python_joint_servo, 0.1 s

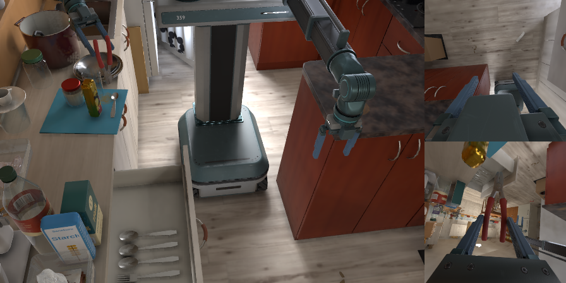R joints 69 29 10 61 -98 -99, 390 -475 458, 75 44 -49, -54 84 -7, 54. L joints 0 203 139 0 -90 0, 794 170 336, 0 0 -100, 0 -100 0, 80. Torso joints 744. Camera 1417 -270 1125, -66 10 -74, 13 99 2
right.servo_j([1.199, 0.029, 0.010, 1.057, -1.711, -1.734])
right.gripper.move(0.054)
left.servo_j([0.000, 0.203, 0.139, 0.000, -1.569, 0.000])
left.gripper.move(0.080)
torso.move(0.744)

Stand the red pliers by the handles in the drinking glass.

right.servo_j([1.310, 0.038, 0.020, 1.055, -1.828, -1.732])
right.gripper.move(0.044)
